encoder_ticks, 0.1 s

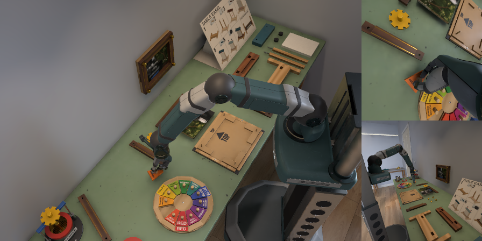R joints -9 61 87 31 142, 619 98 58, 41 44 -80, -54 -59 -60, 0, tips 20 37 123, 19 59 108, 6 43 75. Torso joints 765. Base. Camera 362 811 1424, 11 -59 -80, -99 -14 -3
1945,2748,3042,2403,3662,0,20,37,123,19,59,108,6,43,75,765,0,0,2048

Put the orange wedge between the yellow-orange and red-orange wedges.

1912,2702,3078,2414,3695,0,21,42,121,19,57,108,5,44,74,765,0,0,2048
